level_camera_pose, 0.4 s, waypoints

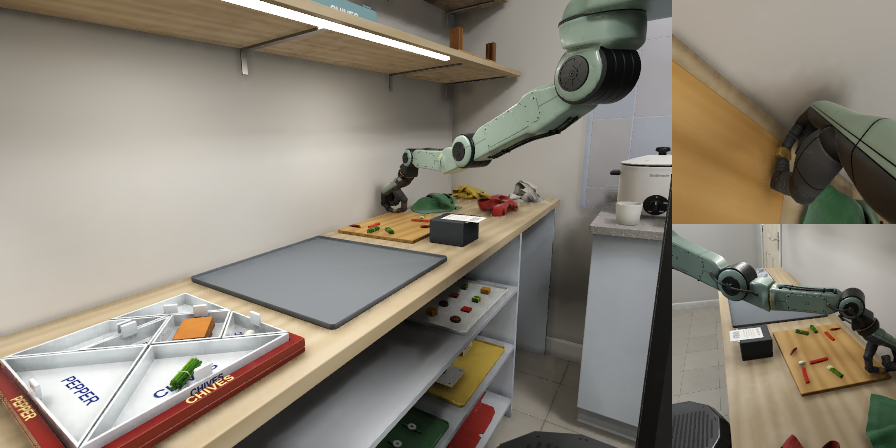R 237 318 1645, 19 97 15, -67 1 74, 7, tips 22 36 129, 24 72 131, 8 52 84, -13 49 75. Base. Camera 333, -1 21 98, 100 4 0
R559580661519597515433501574007t500500500i500500500m500500500r500500500 B500500500

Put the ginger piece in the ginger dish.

R559575661519597515433501574005t500501500i500498499m500500497r500501498
